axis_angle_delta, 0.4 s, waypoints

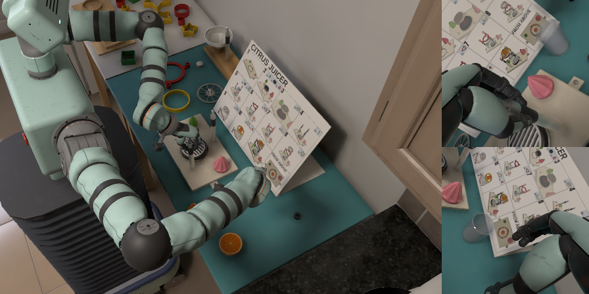R 391 -398 992, 0 1 -100, 76 65 0, 65, tips 12 0 104, 17 78 106, 4 78 105. L 319 -148 933, 0 0 -100, -98 21 0, 7, tips 11 -30 104, 18 -51 104, 3 -49 105. Base. Camera 33 -878 1999, 28 52 -81, 88 -48 -1

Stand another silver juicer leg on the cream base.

right position: 0.1 0.1 0.0; rotation: -0.44 -0.42 -0.80 0.3; gripper: 6.6; thumb: 0.0 0.0 -0.1; index: 0.1 -0.1 0.0; middle: 0.0 0.1 0.1
left position: 0.1 0.1 0.0; rotation: 0.01 0.01 -1.00 45.2; gripper: 0.0; thumb: 0.4 -1.4 -0.5; index: -0.1 0.7 -0.3; middle: 0.0 0.3 -0.2
base: 0.0 0.0 0.0
